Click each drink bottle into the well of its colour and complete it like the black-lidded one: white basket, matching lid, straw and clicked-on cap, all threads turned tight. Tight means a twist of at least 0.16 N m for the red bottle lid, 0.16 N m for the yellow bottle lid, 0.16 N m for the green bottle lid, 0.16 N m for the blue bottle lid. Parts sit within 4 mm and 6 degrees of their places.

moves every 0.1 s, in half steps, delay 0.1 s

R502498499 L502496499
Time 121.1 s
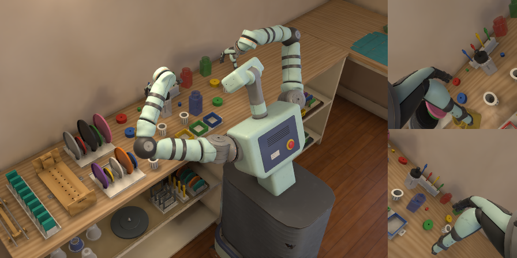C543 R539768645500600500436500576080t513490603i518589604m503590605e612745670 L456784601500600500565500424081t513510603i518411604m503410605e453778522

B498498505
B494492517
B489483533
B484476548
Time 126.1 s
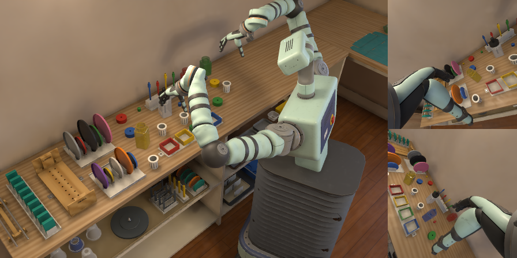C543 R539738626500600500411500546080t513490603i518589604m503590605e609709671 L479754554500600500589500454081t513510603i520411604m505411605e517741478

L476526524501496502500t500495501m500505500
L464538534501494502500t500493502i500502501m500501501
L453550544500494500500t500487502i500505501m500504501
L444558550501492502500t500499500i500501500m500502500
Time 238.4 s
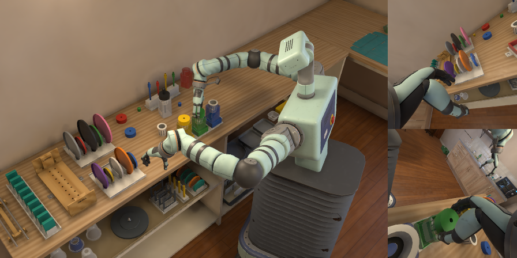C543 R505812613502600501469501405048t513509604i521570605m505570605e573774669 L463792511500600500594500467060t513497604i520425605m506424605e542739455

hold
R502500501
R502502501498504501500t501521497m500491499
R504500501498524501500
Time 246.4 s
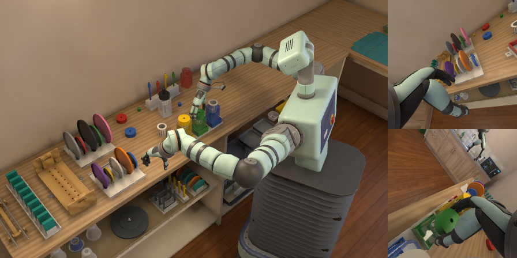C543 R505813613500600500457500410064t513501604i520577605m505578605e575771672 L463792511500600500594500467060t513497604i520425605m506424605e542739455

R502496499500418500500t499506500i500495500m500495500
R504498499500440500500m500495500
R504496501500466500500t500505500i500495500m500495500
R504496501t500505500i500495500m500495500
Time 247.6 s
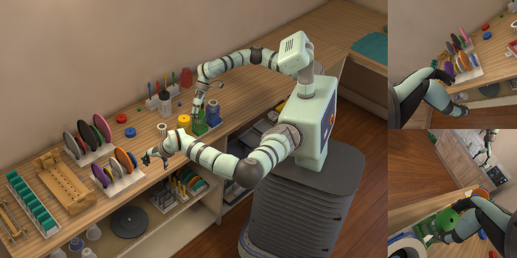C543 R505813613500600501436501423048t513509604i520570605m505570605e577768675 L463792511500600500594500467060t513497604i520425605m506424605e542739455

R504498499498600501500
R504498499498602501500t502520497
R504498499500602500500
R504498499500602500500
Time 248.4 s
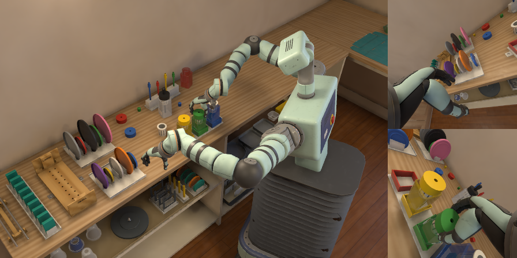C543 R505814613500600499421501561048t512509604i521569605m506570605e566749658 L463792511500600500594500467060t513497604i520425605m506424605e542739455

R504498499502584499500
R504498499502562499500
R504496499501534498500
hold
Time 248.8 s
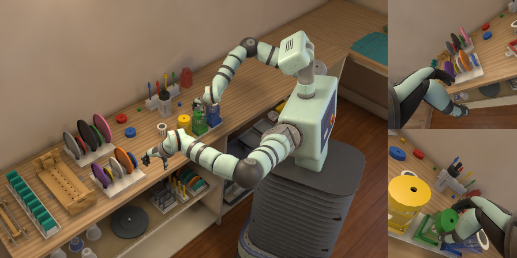C543 R504813613500600500457500590048t512509604i521569605m506570605e561744645 L463792511500600500594500467060t513497604i520425605m506424605e541739456

R504498501500502500500t504520497
hold
hold
hold
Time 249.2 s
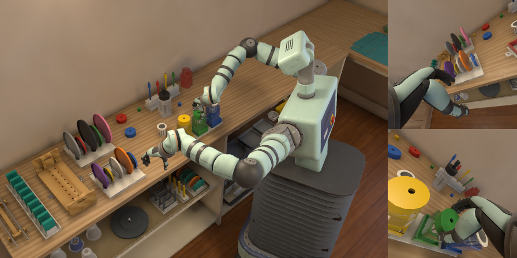C543 R505813613500600500458500591048t513509604i521569605m506570605e561744644 L463792511500600500594500467060t513497604i520425605m506424605e542739455

hold
hold
R504498499
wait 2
R502498499500502500500t501510499i499494500m500494499
R502498499500504500500t499500500i500499500m500499500
R504498499500506500500t500499500i500501500m500501500
R504498499500500500500t500499500i500502500m500502500
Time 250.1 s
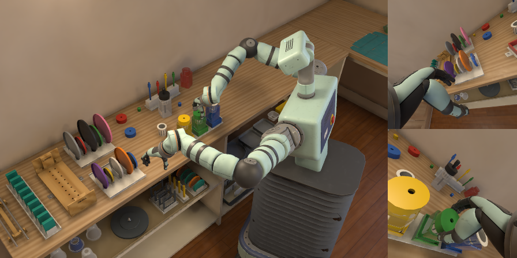C543 R505814613500600500460500592050t513508604i521570605m506571605e561743643 L463792511500600500594500467060t513497604i520425605m506424605e542739455

R502498499500476500500t501498500i500502500m500502500
R502498501500446500500t501497500i500502500m500502500
R504498501500420500500t500493500i500507500m500507500
R504498501498406501500m500506500
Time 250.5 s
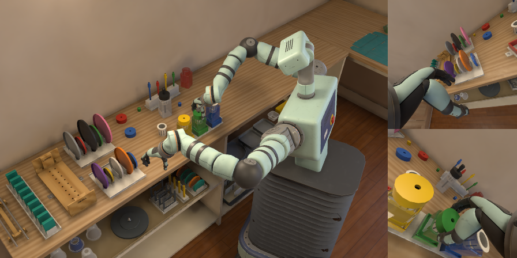C543 R505814612500600500437500577055t513505604i521573605m505574605e564747653 L463792511500600500594500467060t513497604i520425605m506424605e542739455

R503496503498400501500t500496500i499503500m500503500
R503496503498398501500t500499500
R502496501501398502500
R501496502501400502500
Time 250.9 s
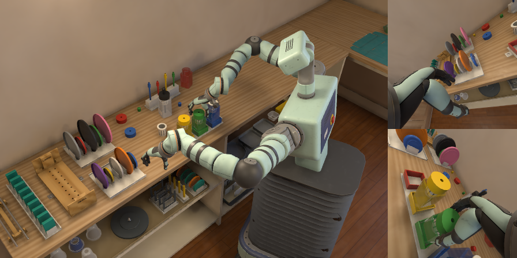C543 R505814613501600500401501512065t513501604i520578605m506578605e573757670 L463792511500600500594500466060t513497604i520425605m506424605e542739455

R502498501498398501500
R501498502498398501500
R501496502498398501500
R501496502498400501500
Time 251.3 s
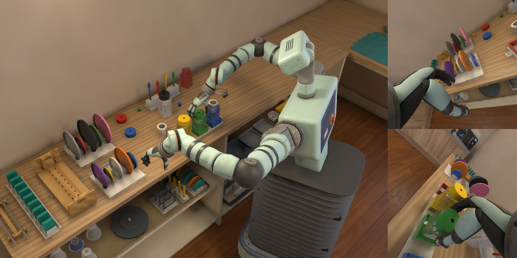C543 R505814613500600501420501440064t513501604i520578605m506578605e577765675 L463792511500600500594500467060t513497604i520425605m506424605e542739455

R500498500498400501500
R502498499500400500500t500503500i500497500m500497500
R504498499500416500500t500506500i500495500m500495500
R504496499499438502500i500495500m500495500
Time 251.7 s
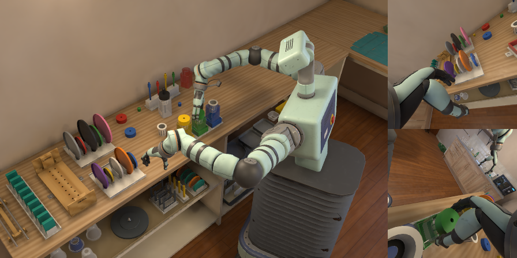C543 R505814613501600500482500402062t513502604i520576605m505577605e570772666 L463792511500600500594500467060t513497604i520425605m506424605e542739455

R504496501501466502500t500505500i500495500m500495500
R504496501t500505500i500495500m500495500
R504496501500498500500t499500500i500495500m500495500
R502496501500504500500i500495500m500495500
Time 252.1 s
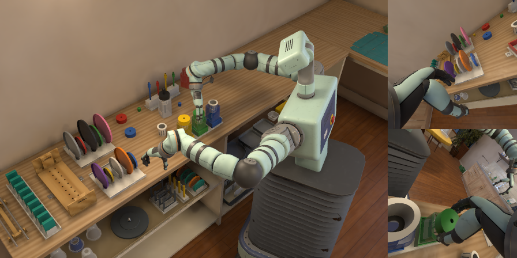C543 R505814613500600500504500400051t513506604i520570605m505571605e568772663 L463792511500600500594500467060t513497604i520425605m506424605e542739455

R502498499500524500500t500504500i500499500m500499500
R502498501500548500500t501513500i500496500m500496499
R503498503500574500500t501521498i499493499m500493498
R503498503500592500500t502522497i499491499m500491498
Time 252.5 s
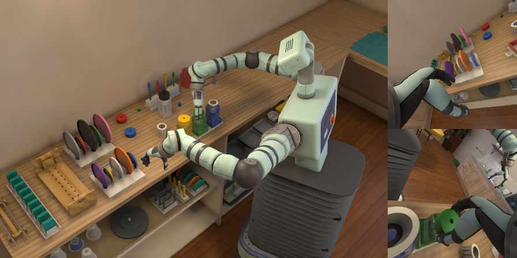C543 R505814613500600500478500402049t513507605i520569605m506569605e573771670 L463792511500600500594500467060t513497604i520425605m506424605e542739455

R504496501500600500500i499490499m499490498
R504496499500602500500i499489499
R504498499498602501500
R504498499498600501500
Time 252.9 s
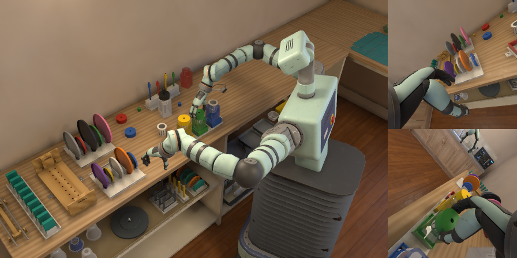C543 R505814613501600500417501444048t513509604i520569605m505570605e577761675 L463792511500600500594500467060t513497604i520425605m506424605e542739455

R504498499500600500500
R504498499500602500500
R502498499502604499500e453458435
R504498499502604499500
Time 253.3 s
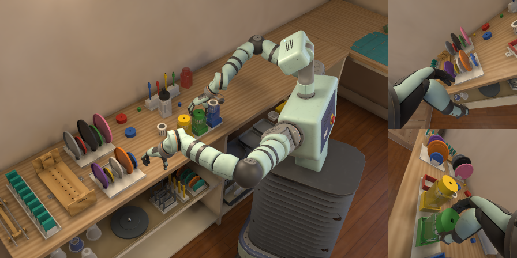C543 R505814613500600499402501517048t512509604i520569605m505570605e570752666 L463792511500600500594500467060t513497604i520425605m506424605e542739455

R504498499502602499500
R504498499502598499500
R504498501504584499500
R504496499501562498500
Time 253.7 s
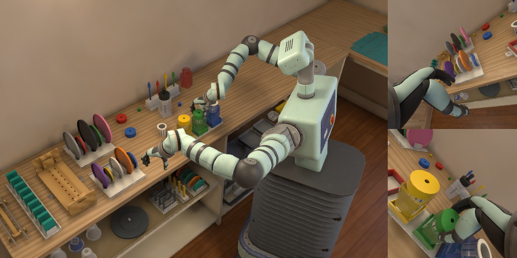C543 R505814613499600499439500580048t512509604i520569605m505570605e562744648 L463792511500600500594500467060t513497604i520425605m506424605e542739456

R504496499501534498500
hold
hold
R504496499500500500500
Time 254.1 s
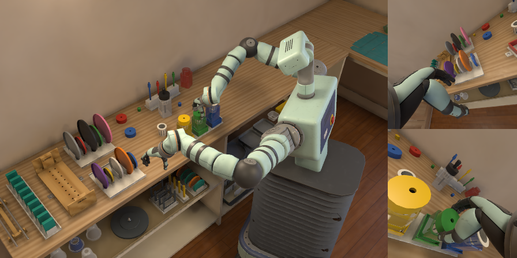C543 R505814613500600500458500591048t513509604i520569605m505570605e561743644 L463792511500600500594500467060t513497604i520425605m506424605e542739455

hold
Rt502514499i499492500m500492499
R504498499500502500500t501505500i500497500m500497500
R504498499500504500500t500499500i500501500m500501500
R504498499500506500500t500499500i500501500m500501500
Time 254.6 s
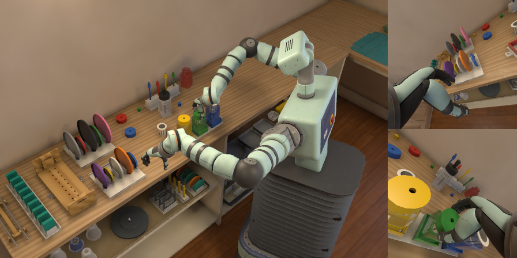C543 R505814613500600500459500591050t513508605i520571605m505571605e561743643 L463792511500600500594500467060t513497604i520425605m506424605e542739455

R502498501500500500500t500498500i500501500m500501500
R502496501500474500500t500497500i500502500m500502500
R504496501499446498500t500494500i500505500m500505500
R504498501500422500500t500494500i500506500m500506500
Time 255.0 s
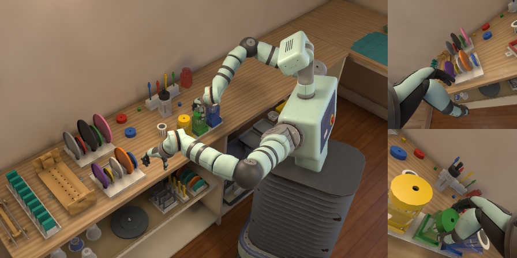C543 R505814612500600500443500582056t513505605i521574605m505574605e562744648 L463792511500600500594500467060t513497604i520425605m506424605e542739455

R503498503498406501500m500504500
R502496501498400501500i499502500m500501500
R502496501501398502500
R502498501501398502500
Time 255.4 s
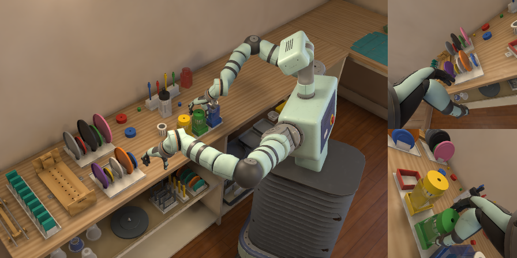C543 R505814612500600500402500522064t513501605i520578605m505578605e571754667 L463792512500600500594500466060t513497604i520425605m506424605e542739455

R502498501498398501500
R502498501498398501500
R501496502498398501500
R501496502498398501500
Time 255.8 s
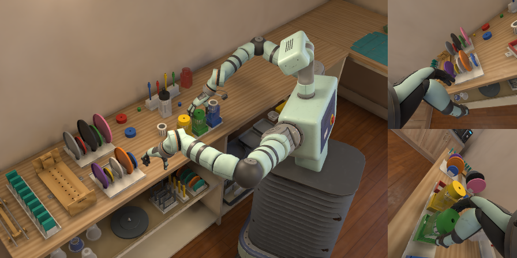C543 R505814613501600501415501448064t513501605i520578605m505578606e577761675 L463792511500600500594500467060t513497604i520425605m506424605e542739455

R501496502498398501500
R500498500498398501500
R502498499498402501500t500503500i500498500m500498500
R504496499499418502500t500505500i500496500m500495500
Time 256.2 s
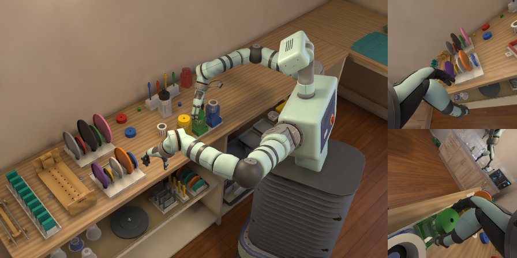C543 R505814613501600500474500403064t513501605i520578605m505577606e572771669 L463792511500600500594500467060t513497604i520425605m506424605e542739455

R504496499501438502500i500496500
R504496499500466500500t500505500i500496500m500495500
Rt500505500i500496500m500495500
Rt500499500i500496500m500495500
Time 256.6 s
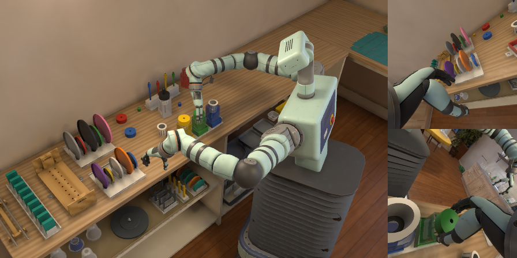C543 R505814612500600499504499400054t513506605i520573605m505571606e568772663 L463792511500600500594500467060t513497604i520425605m506424605e542739455

R502498501502504501500t500499500i500496500m500495500
R502498501502524499500i500496500m501500500
R502496501500548500500i500495500
R503498503500574500500t500504500i500499500m500498499e535484548
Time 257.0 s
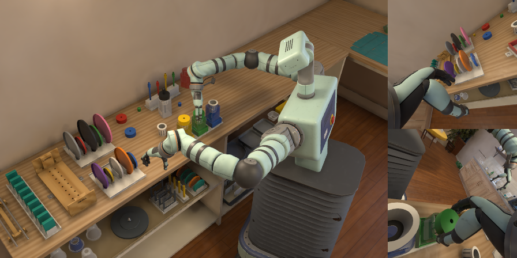C543 R505814612500600500485500401052t513504604i520569605m506570606e571772667 L463792511500600500594500467060t513497604i520425605m506424605e542739455

R503498503500594500500t500512500i500496500m500494499
R503496503498600501500t501519499i499493499m499490498
R504496501499600502500t501519498i499490499m500489498
R504496499500602500500t501519498i499488499m500488498
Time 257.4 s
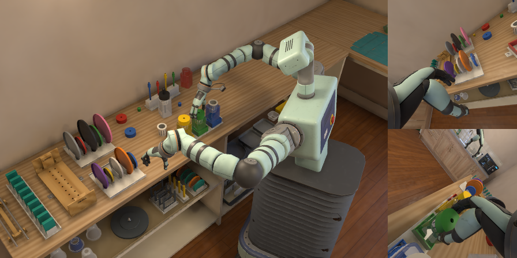C543 R505814613500600501423501436048t512508605i520569605m505569605e577761675 L463792511500600500594500467060t513497604i520425605m506424605e542739455

R504496499498602501500
R504496499499602502500t503518498
R504496499500602500500
R504496499500604500500
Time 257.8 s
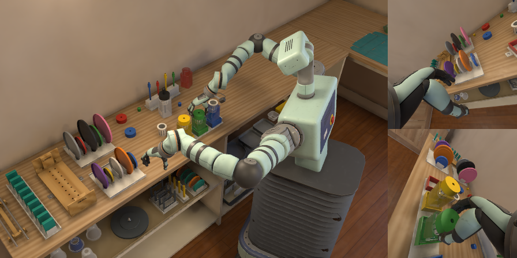C543 R504814613501600499400501508048t512508605i520569606m506569606e573752669 L463792511500600500594500467060t513497604i520425605m506424605e542739455

R506496498500604500500
R506496498502602499500
R504498499502598499500
R504496499502584499500
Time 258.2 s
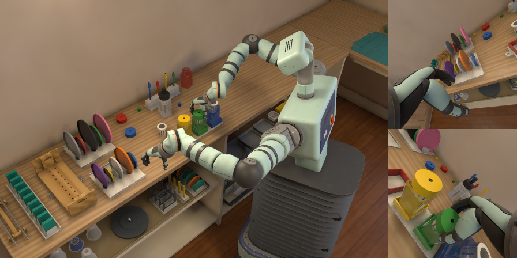C543 R504814613500600499433501574048t509508605i521568606m507569606e564744652 L463792511500600500594500467060t513497604i520425605m506424605e542739455

R506496500502564499500t508518498m498487497
R506496500502536499500
R509496502t513518498m497485496
R511496503500506500500
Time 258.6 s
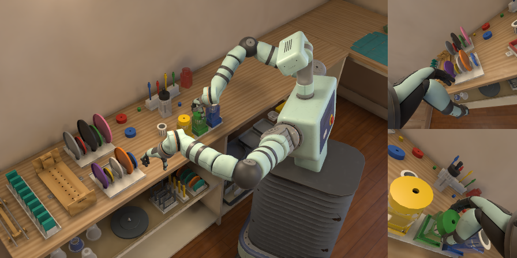C543 R504814613500600500456500590047t506509604i523567606m506570606e561742643 L463792511500600500594500467060t513497604i520425605m506424605e542739455

R509496502t515518498i495491499
hold
Rt511514499i497492499m499490498
R508496500500502500500t504505500i499497500m500496500
Rt500499500i501500500m500501500
R506498500t500498500i500501500m500501500
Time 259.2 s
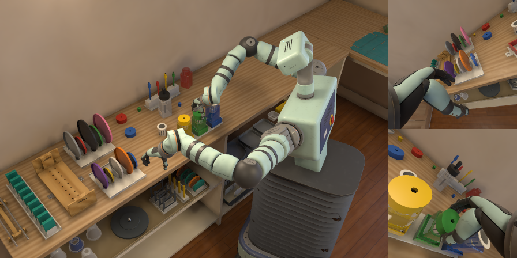C543 R504814613499600500456500590048t507509604i524568606m506571606e561741644 L463792511500600500594500467060t513497604i520425605m506424605e542739455

R504498501501506498500t500498500i499501500m500501500
Rt500497500i499502500m500502500
R504496501500502500500t501495500i499506500m500505500
R504488501t503491500i498512499m500509499
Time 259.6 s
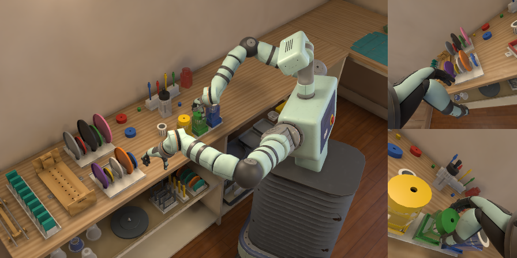C543 R505814613500600500458500591053t507506604i524571606m506573606e561741643 L463792511500600500594500466060t513497604i520425605m506424605e542739456

R502478501t504494500i497510499m499506499
R502462501t504496500i497505499
R502448501i498500500
R504438501i499498500
